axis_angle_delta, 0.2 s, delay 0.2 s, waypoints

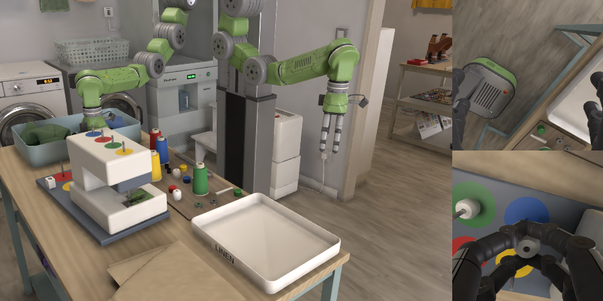R 564 17 874, 0 0 -100, -36 93 0, 0, tips 20 -4 145, 18 2 144, -18 3 144, -18 -3 145. L 47 587 997, 0 0 -100, 84 55 0, 126, tips 18 74 147, 18 -74 147, -18 -74 147, -18 74 147. Base. Camera 983 1244 1422, -58 -72 -39, -78 62 1

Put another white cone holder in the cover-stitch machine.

right position: 0.0 0.0 -0.6; rotation: -0.31 -0.86 0.41 0.1; thumb: -0.1 0.9 -0.5; index: 0.0 -1.4 -0.8; middle: 0.0 -1.4 -0.8; ring: 0.0 1.5 -0.9
left position: 0.0 0.0 0.0; rotation: -0.11 -0.40 -0.91 0.6
base: 0.0 0.0 0.0
